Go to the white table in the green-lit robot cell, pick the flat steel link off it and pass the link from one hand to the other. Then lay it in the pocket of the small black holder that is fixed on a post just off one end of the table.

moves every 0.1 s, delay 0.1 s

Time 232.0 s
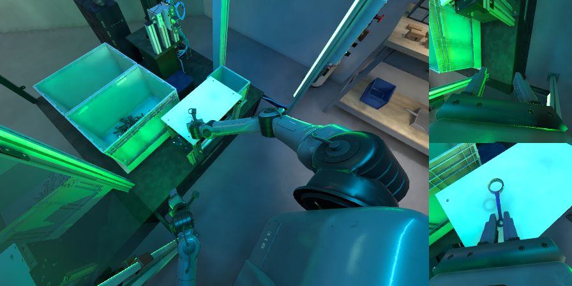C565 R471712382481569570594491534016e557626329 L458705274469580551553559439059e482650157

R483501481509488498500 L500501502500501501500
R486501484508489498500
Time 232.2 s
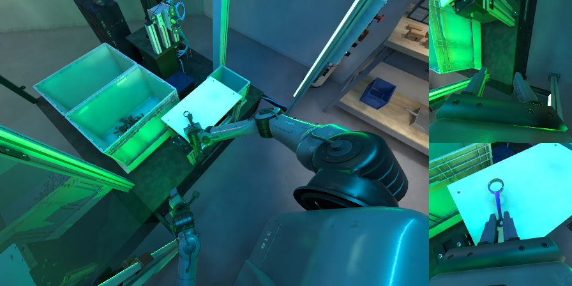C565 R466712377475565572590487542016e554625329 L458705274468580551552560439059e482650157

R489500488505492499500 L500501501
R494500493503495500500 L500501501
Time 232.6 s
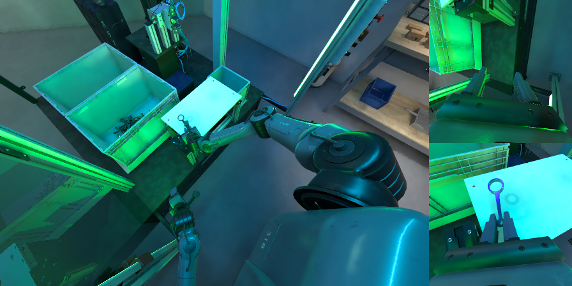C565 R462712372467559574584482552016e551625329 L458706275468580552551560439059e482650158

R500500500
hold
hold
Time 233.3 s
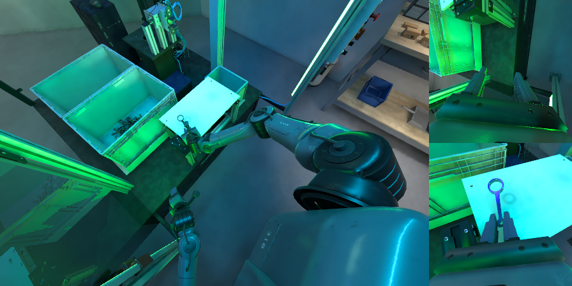C565 R461712372467559574584482552016e549625329 L458705275468579552551560439059e482650158

B481501451
B477501441
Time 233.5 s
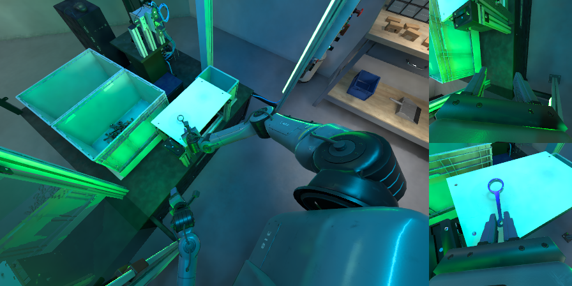C565 R461712372467559574584482552016e548625330 L458705275468580552551560439059e482650157

B475500434
B473498429
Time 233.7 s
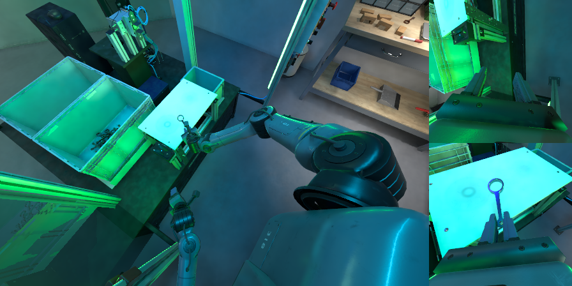C565 R461712372467559574584482552016e546625330 L458705275468580552551560439059e482650157

B471497426
B470495425
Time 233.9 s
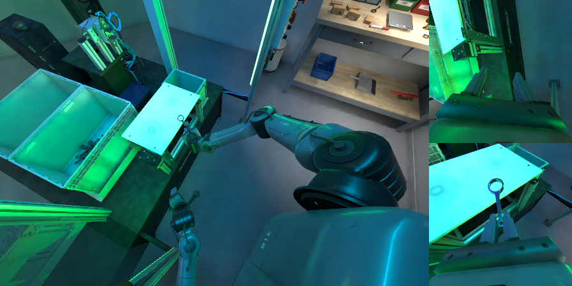C565 R461712372467559574583482552016e546625330 L458705275468580552551560439059e482650157

B471494427
B474493432
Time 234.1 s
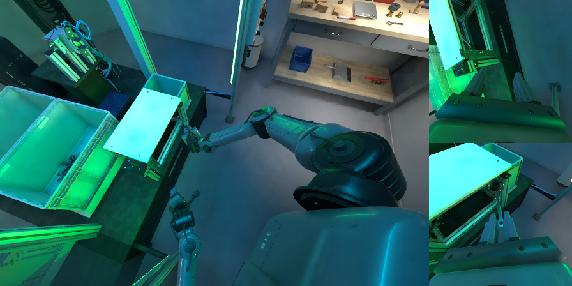C565 R462713372467559574583482552016e546625330 L458706275468580552551560439059e481650157

B477493439
B480494448
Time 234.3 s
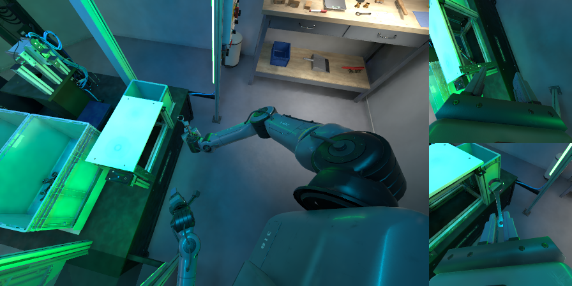C565 R462713372467559574583482552016e547625330 L458706275468580552551560439059e481650157

B484495458
B489496469
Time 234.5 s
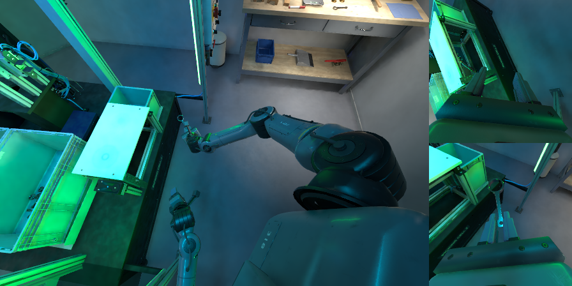C565 R462712372467559574583482552016e548625330 L458706275468580552551560439059e481650157

B494498483
hold
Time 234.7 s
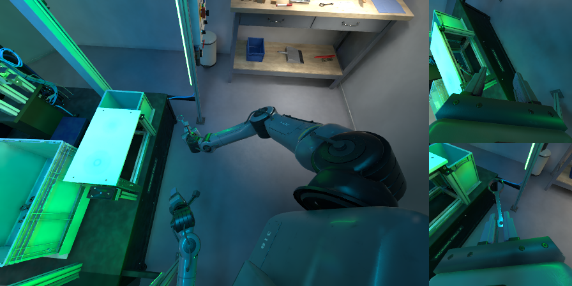C565 R462713372467559574583482552016e549625329 L458706275468580551551560439059e481650158

hold
hold
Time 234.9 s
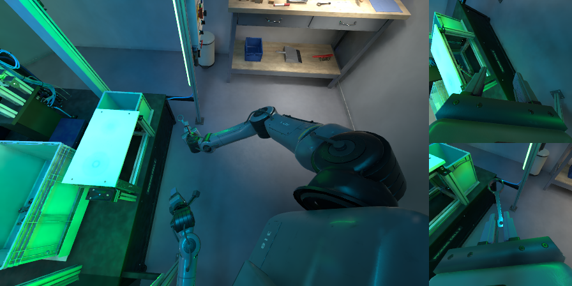C565 R461713372467559574583482552016e551625329 L458705275468580552551560439059e481650158

hold
L501500500
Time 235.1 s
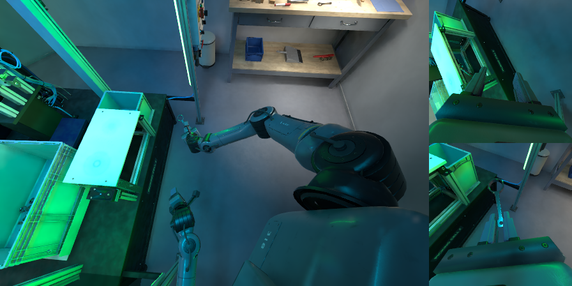C565 R461712372467559574584482552016e551625329 L458705275468580552551560439059e482650158

hold
hold
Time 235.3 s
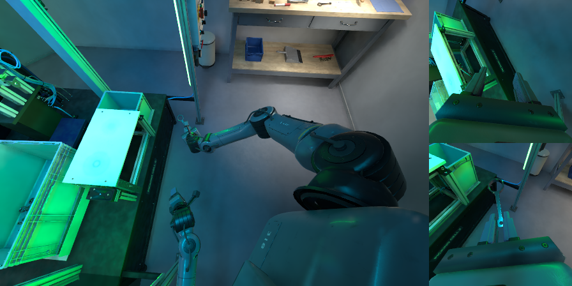C565 R461712372467559574583482552016e551625329 L458705275468580552551560439059e481650158

hold
R498500499500499500500 L498500501
R495501497500497500500 L496501502
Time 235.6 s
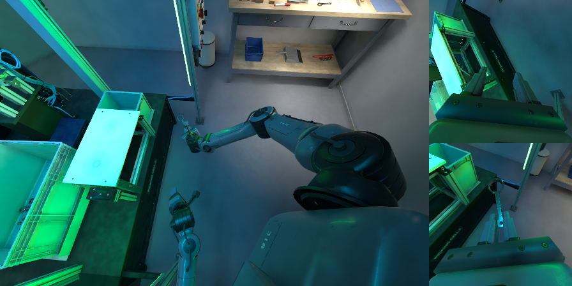C565 R461713372467559574583482552016e551625329 L458705275468580552551560439059e481650158

R489502494501493499500 L490501504499501501500
R483503490502488498500 L484502506
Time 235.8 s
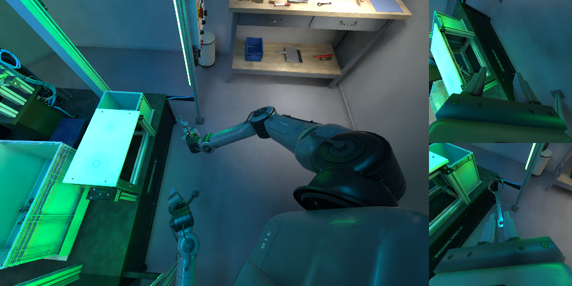C565 R460713371465559573582481555016e550625329 L457706275468580551551560438059e481650158

R476504486502485498500 L478502508498501501500
R473504483501483498500 L475503508498502501500
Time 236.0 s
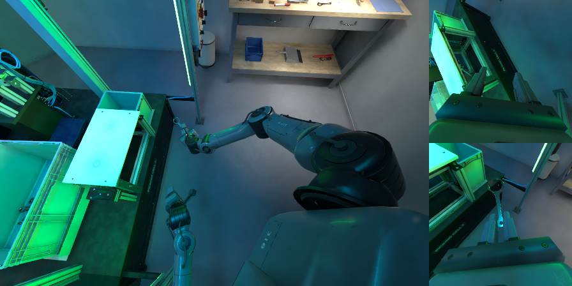C565 R456714368459559570575479562016e549625329 L453706277468580551550560437059e481650160

R473504482501482498500 L475503508498502501500
R475504482502481498500 L476503507498502500500e491499511
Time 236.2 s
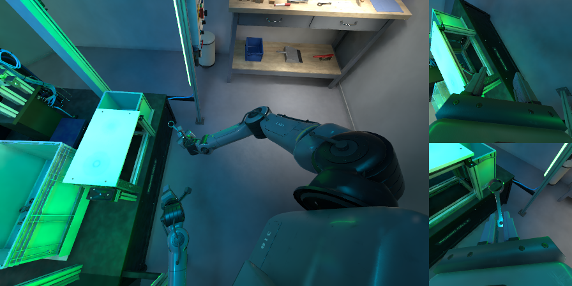C565 R450715364451559564566477572016e546624329 L447707278468581550548559436059e480650162

R477504481503481498500 L477502506498502500500
R477503480503481499500 L477503505498502500500
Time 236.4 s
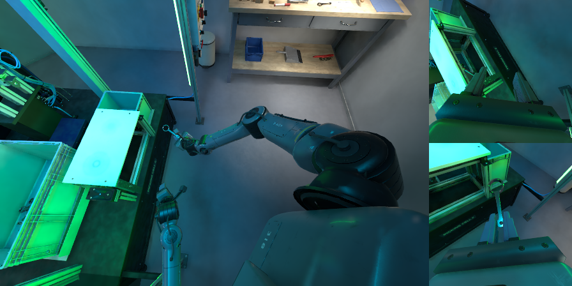C565 R444716360443559557554475580016e544624328 L442708280469581549547558434059e478649165

R478502479502482498500 L479503505498502499500
R480502479503482498500 L480502505498501499500
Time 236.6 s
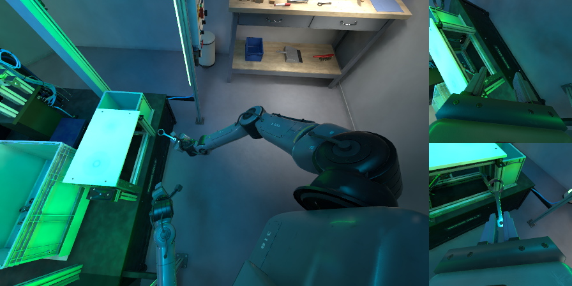C565 R439717356436558550542472586016e541623328 L437708281469582548546557432059e476649167

R480502480503482499500 L480502504498501499500
R482502480503482499500 L481502504498502498500
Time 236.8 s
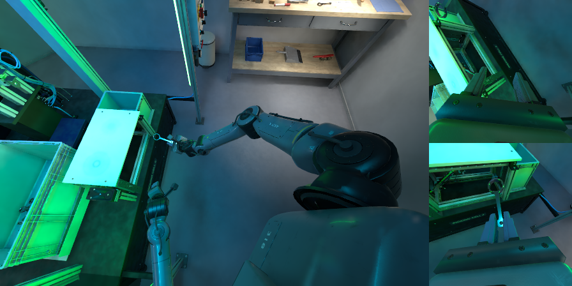C565 R435717351430558542529470591016e539623328 L432709282470583547546556431059e475649170

R483501479503481498500 L483502503499502497500
R485501479504481498500 L484501503499502497500
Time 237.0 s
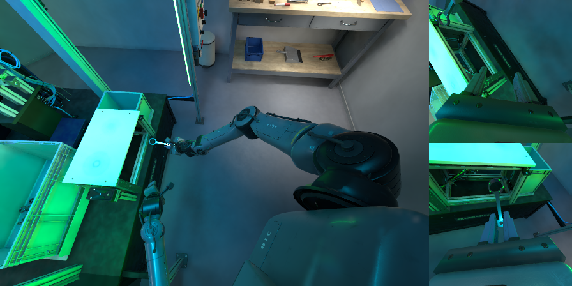C565 R431717346426558533516467593016e536622327 L428709283473584547546554430059e474649173

R486501479504482499500 L486501503499502497500
R488500479503482499500 L486501503499502497500
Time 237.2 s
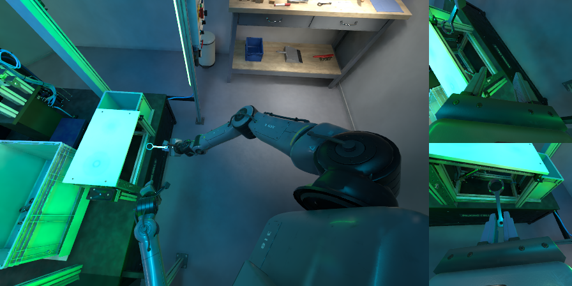C565 R428718342422558524502464593016e534621327 L425710283475585546546552429059e473648175

R489500480504482499500 L487501502499502497500e491496510
R490499481504482499500 L489500502499502497500
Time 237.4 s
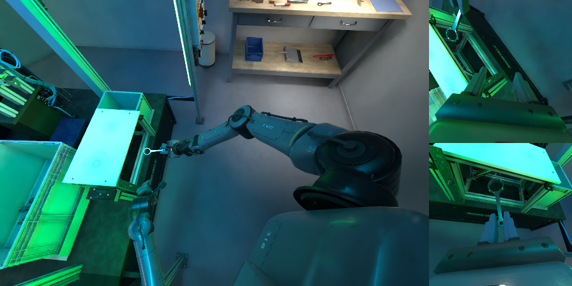C565 R425718337420559515489462592016e532621326 L422710284478586546547551427059e472648178

R491499480504482499500 L489500502499502496500
R493499482504482499500 L492501502500502495500
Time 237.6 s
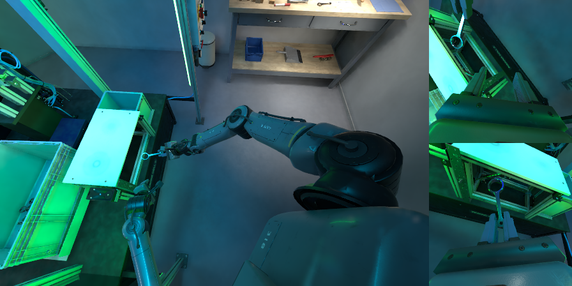C565 R423718333419559505476459588016e530620326 L420710284481587546547549426059e470647180

R494499483504482499500 L493499503500502495500
R495498482504482499500 L495499502500503495500
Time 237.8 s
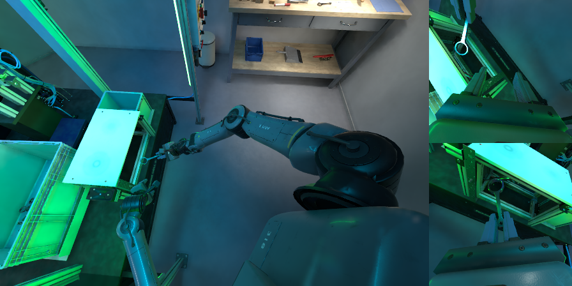C565 R422718329420560496464457582016e527619325 L418710285485587546547547426059e469646182

R497498483504482499500 L496498503501503495500
R498498484504482499500 L498498503501503495500
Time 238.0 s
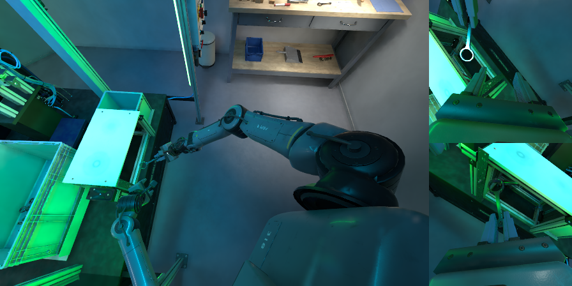C565 R421717325421560487453454575016e525618325 L417710285489588547547546425059e468645185

R499497486504482499500 L500498503501503494500
R500496487504482499500 L500497504501503494500
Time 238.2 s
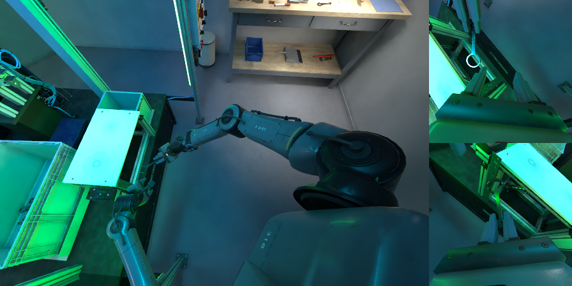C565 R420717321424562478442452566016e523616324 L417709286494588548547545424059e468644187

R501495487504482500500 L502496504502504494500
R502495488504482500500 L503496504502504494500
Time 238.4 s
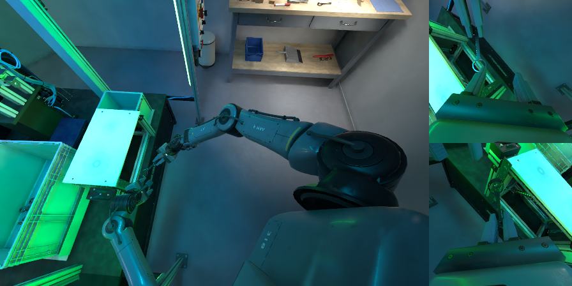C565 R421716318428563470433451556016e520615324 L417709287499587549548543423059e467643190

R503495490503481499500 L505495504502504493500
R504494491503482499500 L506494506503504493500
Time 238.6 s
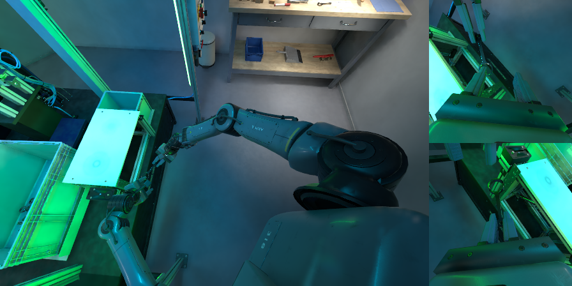C565 R421715316433564462426449545016e518613324 L418708288505586550547542423059e466642192

R504494493504484499500 L506494505503504494500
R504495494503487499500 L507495504503504495500
